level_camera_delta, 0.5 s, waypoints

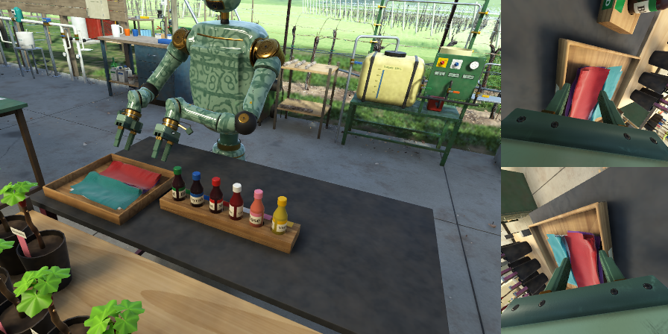R -508 566 1179, -24 82 -52, 35 58 74, 53. L -330 566 1095, -25 82 -52, -35 -57 -74, 53. Base. Camera 666, 3 48 88, 100 -5 0

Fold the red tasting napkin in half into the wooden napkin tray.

R539431543522505489543 L536431536521503489544 B500500500
